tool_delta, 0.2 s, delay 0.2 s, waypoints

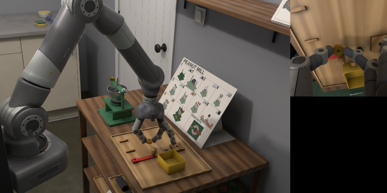R 46 783 1173, 2 100 0, 99 -2 16, 20, tips 0 -23 175, 30 102 174, 0 20 177, -30 95 176. Camera 855, 2 45 89, 100 -4 0

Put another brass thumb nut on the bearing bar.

R574477437500500500486t500507498i500505496m500490496r500500500
